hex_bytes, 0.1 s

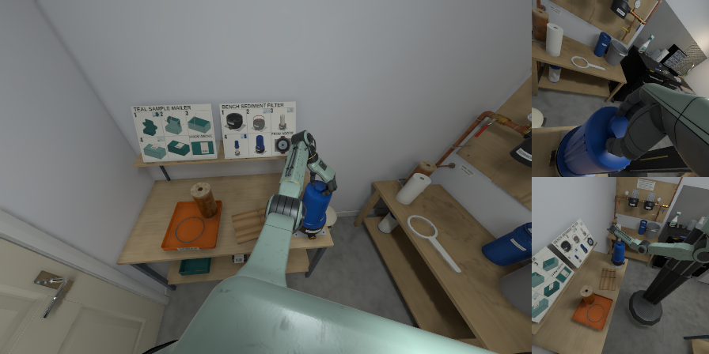R 263 649 568, 0 100 0, 86 0 -50, 48, tips 23 24 149, 29 88 150, 6 93 150, -16 87 146. Base. Head -75 46. Camera 1020, 0 72 70, 100 0 0

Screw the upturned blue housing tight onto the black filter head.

8047FA80180380D7899077F67E97FF801812800800819800800818800800800800800800
